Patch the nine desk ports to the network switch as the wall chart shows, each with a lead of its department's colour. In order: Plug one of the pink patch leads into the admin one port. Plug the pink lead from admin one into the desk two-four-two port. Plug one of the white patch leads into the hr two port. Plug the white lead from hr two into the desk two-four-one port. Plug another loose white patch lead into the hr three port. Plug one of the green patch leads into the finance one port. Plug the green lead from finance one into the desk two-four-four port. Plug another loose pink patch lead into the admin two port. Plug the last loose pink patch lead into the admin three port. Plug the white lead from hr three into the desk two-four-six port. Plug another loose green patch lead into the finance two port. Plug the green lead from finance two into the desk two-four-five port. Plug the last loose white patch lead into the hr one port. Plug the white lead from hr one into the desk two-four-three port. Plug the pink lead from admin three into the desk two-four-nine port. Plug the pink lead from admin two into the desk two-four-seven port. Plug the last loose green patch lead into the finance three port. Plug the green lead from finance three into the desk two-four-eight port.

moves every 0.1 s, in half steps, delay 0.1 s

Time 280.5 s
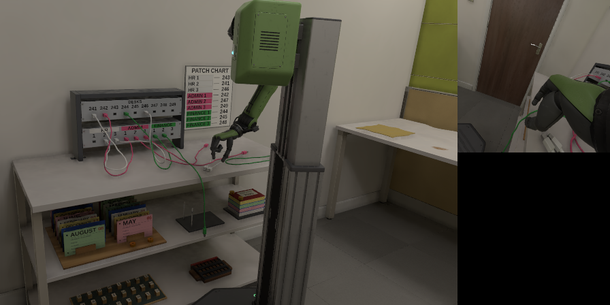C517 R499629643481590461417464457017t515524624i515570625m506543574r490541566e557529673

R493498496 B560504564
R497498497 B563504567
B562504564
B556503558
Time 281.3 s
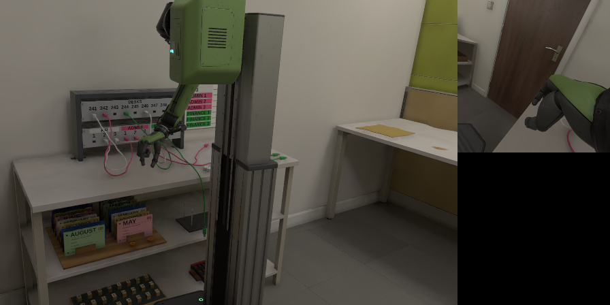C517 R433629612496591458435465432017t515524624i515570625m506543574r490541566e477529660

R507500505 B501501493
B499501484
R503500501 B500501475
B500501466
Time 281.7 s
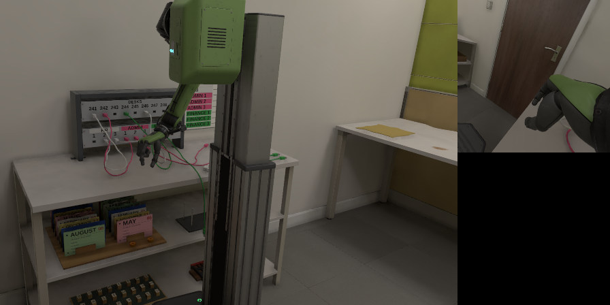C517 R435629615494590458433465435017t515524624i515570625m506543574r490541566e478529660

R499500498 B500501457
B500501449
R504500502 B500501442
B500501435
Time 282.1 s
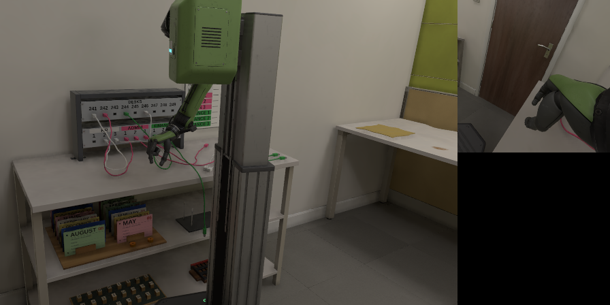C517 R443629621489590459426465443017t515524624i515570625m506543574r490541566e489529661

B500501429
B500501424
B501501421
B501501418
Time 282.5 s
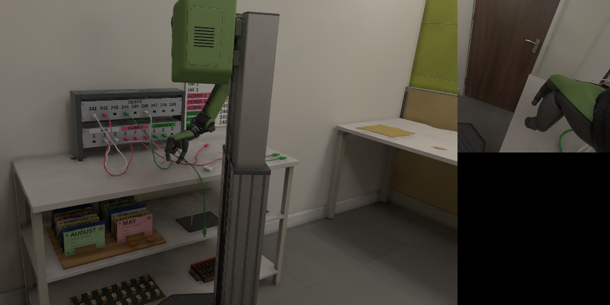C517 R462629632479590463414465463017t515524624i515570625m506543574r490541566e518529659

B500501416
B500501415
B501501416
B501501418
